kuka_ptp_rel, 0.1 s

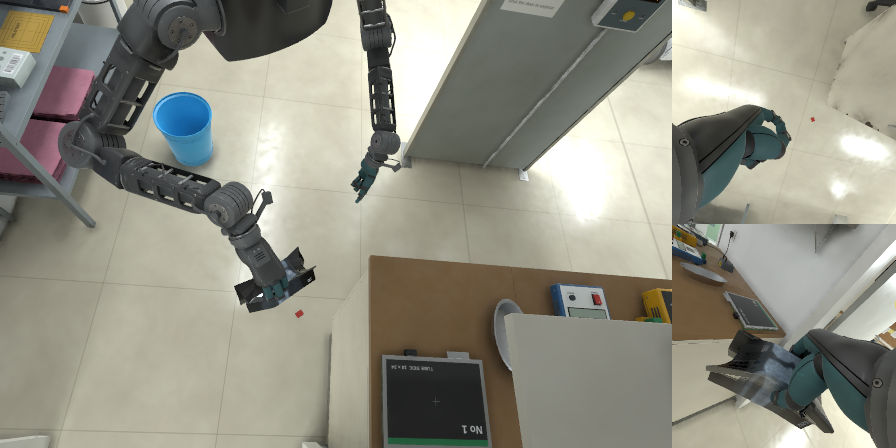R joints 2 51 -10 121 26 -62 35, 531 -328 1022, 21 0 -98, 98 -2 21, 30, tips 15 23 125, 21 67 125, 4 68 125, -13 63 122. L joints -6 28 -32 92 44 -58 121, 357 110 719, 16 -87 -46, 9 -45 89, 0, tips 33 -78 94, 28 -110 121, 6 -40 64, -10 -37 59. Torso joints 618. Base. Camera 738 -476 1910, -25 36 -90, 60 79 15

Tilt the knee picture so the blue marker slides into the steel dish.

R: PTP_REL {A1 0.07, A2 -0.05, A3 -0.05, A4 -0.02, A5 -0.03, A6 -0.02, A7 0.00}
R: GRIP(14.7)
SET_base({forward 17.0, left -15.0, turn_left 3.63})
